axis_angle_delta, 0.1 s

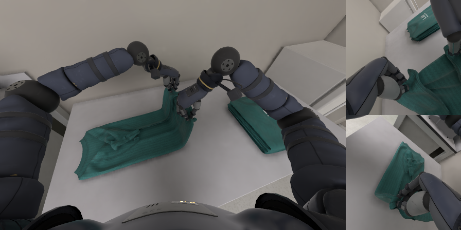R 400 -78 188, 1 -8 -100, -16 98 -8, 1, tips 15 35 125, 22 50 126, 4 51 126, -12 48 122, -28 49 109. L 565 -25 188, 4 -8 -100, -38 92 -9, 0, tips 13 -39 124, 16 -55 125, 2 -52 126, -13 -47 121, -27 -49 109. Base. Head -3 52. Camera 126 -4 549, 62 -3 -78, -5 -100 0

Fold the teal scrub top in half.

right position: -0.8 2.9 2.4; rotation: -0.71 0.04 0.71 1.4; gripper: 0.0; thumb: 0.5 3.5 -1.7; index: -0.4 -2.0 -1.0; middle: 0.1 -1.0 -0.6; ring: 0.0 -0.1 0.0; little: 0.0 0.0 0.0
left position: -0.8 2.8 2.4; rotation: -0.89 0.05 -0.45 1.1; thumb: 0.6 -3.3 -1.7; index: 0.4 1.9 -0.8; middle: 0.3 1.0 -0.5; ring: 0.0 0.0 0.0; little: 0.0 -0.1 0.0
base: 0.0 0.0 0.0
head: -0.1 0.0
